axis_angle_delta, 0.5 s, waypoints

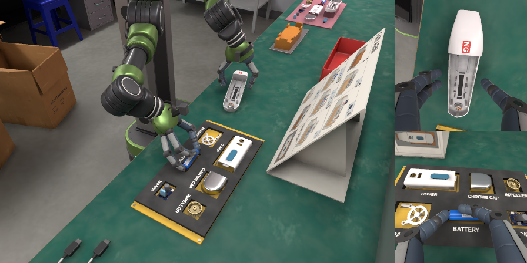R 417 -621 33, 67 -7 -74, 2 -99 11, 38, tips 0 -29 143, 12 3 138, -12 50 147. L 410 -261 41, 0 0 -100, 99 16 0, 71, tips 0 45 146, 12 -44 147, -12 -43 147. Base. Camera 676 -1121 603, -33 68 -66, 90 43 0

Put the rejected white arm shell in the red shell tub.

right position: -0.1 0.0 6.1; rotation: -0.07 -1.00 -0.01 14.8; gripper: 7.8; thumb: 0.0 -1.7 0.2; index: 0.0 3.9 0.9; middle: 0.0 0.8 0.0
left position: 0.1 0.0 -1.2; rotation: -0.53 -0.82 -0.20 0.2; gripper: 7.2; thumb: 0.0 0.0 -0.1; index: 0.0 -0.1 0.0; middle: 0.0 -0.1 0.0
base: 0.0 0.0 0.0
